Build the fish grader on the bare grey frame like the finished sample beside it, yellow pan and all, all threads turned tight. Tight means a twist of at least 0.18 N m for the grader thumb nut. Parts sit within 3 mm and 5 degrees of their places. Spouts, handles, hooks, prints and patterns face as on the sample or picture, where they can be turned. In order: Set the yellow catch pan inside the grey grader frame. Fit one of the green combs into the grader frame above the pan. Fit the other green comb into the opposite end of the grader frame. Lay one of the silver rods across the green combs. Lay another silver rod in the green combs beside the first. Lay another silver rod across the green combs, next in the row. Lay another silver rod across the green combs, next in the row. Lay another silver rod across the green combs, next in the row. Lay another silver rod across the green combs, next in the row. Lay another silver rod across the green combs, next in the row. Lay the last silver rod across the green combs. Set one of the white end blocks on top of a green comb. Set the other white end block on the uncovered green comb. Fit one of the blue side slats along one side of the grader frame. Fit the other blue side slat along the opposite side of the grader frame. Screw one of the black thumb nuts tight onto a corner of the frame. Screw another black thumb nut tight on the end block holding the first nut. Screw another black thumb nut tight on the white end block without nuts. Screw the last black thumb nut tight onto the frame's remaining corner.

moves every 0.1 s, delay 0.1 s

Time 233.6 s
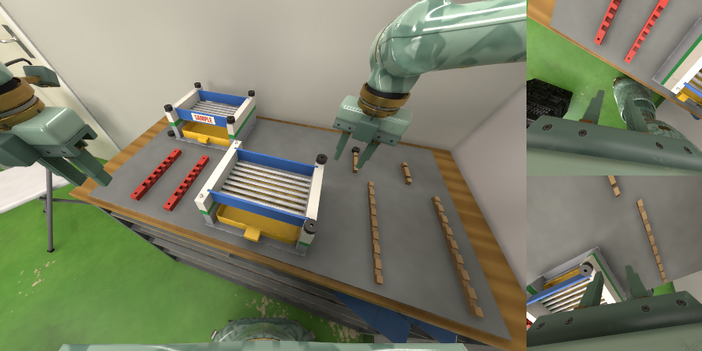C550 R550571326499600499589501455039e606503281 L424560299501600502600499500036e367519254 E500550

R531502544501481499503
R531502544501481499500
R532503545501480500500
R531503545501480500500
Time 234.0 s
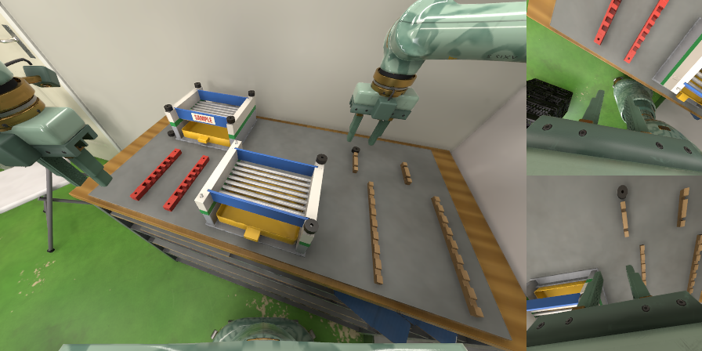C550 R564572345499600499598501482042e605511286 L424560299501600502600499500036e367519254 E500550

R530503544501481499500
R530506544502482499500
R529512543502482499500
R524525535501484499500
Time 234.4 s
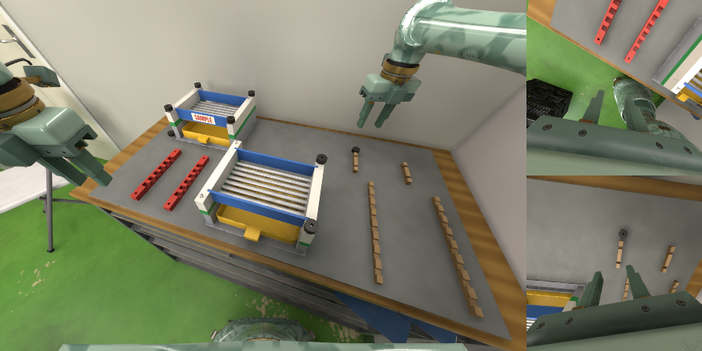C550 R577575364499600500599501510042e597520295 L424560299501600502600499500036e367519254 E500550

R518538527501488500500
R511544517501493499500
R504543508
R499533502
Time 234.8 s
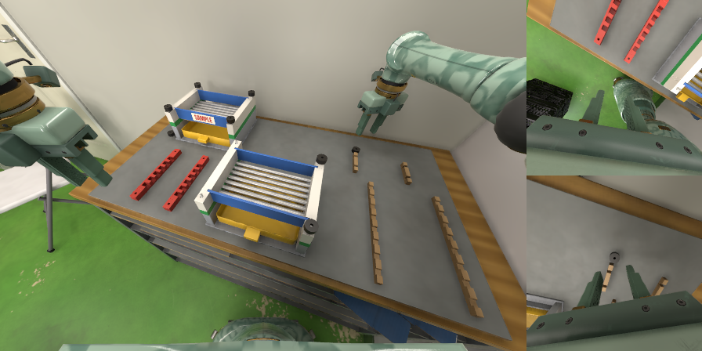C550 R583593372499600499598501522042e590533300 L424560299501600502600499500036e367519254 E500550

R499522500
R499510500501500500500
hold
R499500500
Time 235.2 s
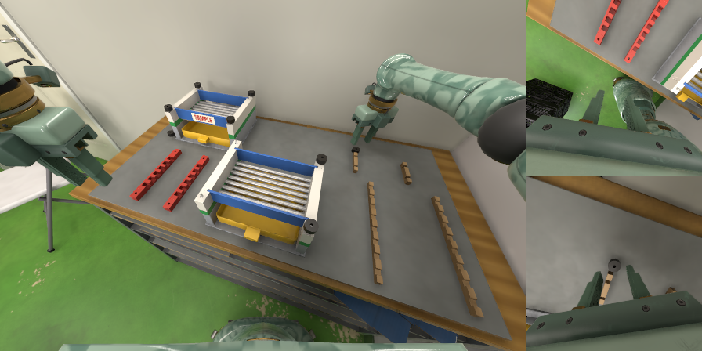C550 R583599372500600500598500522042e590536301 L424560299501600502600499500036e367519254 E500550

hold
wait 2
R500506499e499499500
R500513499
R501517500
